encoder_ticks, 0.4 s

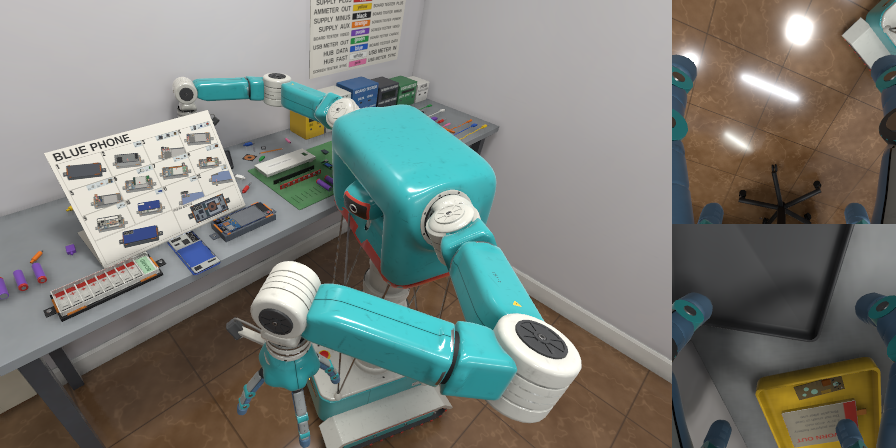R joints 54 81 -43 73 89 -89 -50, 494 -570 66, 6 1 -100, 59 80 5, 112, tips 0 -63 123, 63 0 123, 0 62 124, -63 0 123. L joints 71 90 -51 108 -78 97 -53, 423 414 155, 0 0 -100, 0 -100 0, 126, tips 0 73 123, 73 0 123, 0 -73 123, -73 0 123. Torso joints 322. Base. Camera 500 718 729, -31 -72 -62, -93 36 6
2660,2975,1564,2882,3061,1030,1483,112,0,-63,123,63,0,123,0,62,124,-63,0,123,2853,3067,1467,3273,1165,3157,1446,126,0,73,123,73,0,123,0,-73,123,-73,0,123,322,0,0,2048

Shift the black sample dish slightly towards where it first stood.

2564,3082,1559,2965,3128,1077,1550,112,0,-63,123,63,0,123,0,63,123,-64,0,123,2852,3066,1466,3273,1163,3156,1445,126,0,73,123,73,0,123,0,-73,123,-73,0,123,323,0,0,2048
